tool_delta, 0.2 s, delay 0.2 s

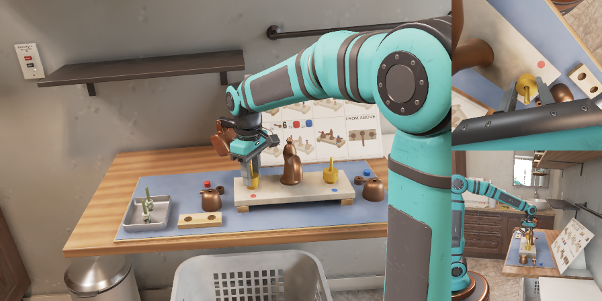R 24 524 901, 0 100 0, -58 0 -81, 37. Camera 1364, -4 44 90, 100 9 0

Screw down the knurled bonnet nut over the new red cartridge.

R500500499500500616490
